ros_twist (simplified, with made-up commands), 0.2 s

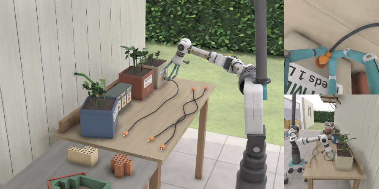R 628 -703 878, 37 0 -93, 11 99 5, 6, tips 0 -15 198, 1 3 197, -7 7 198. Base. Camera 122 1872 1871, 24 -89 -39, -96 -27 1

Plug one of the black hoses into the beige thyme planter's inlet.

twist: {linear: {x: 0.000, y: 0.001, z: -0.002}, angular: {x: 0.00, y: 0.00, z: 0.00}}
gripper: {position: 0.004}
thumb: {thumb_x: 0.000, thumb_y: 0.015, thumb_z: -0.005}
index: {index_x: -0.022, index_y: -0.013, index_z: -0.010}
middle: {middle_x: 0.020, middle_y: -0.013, middle_z: -0.009}
cmd_vel: {linear: {x: 0.000, y: 0.000}, angular: {z: 0.00}}
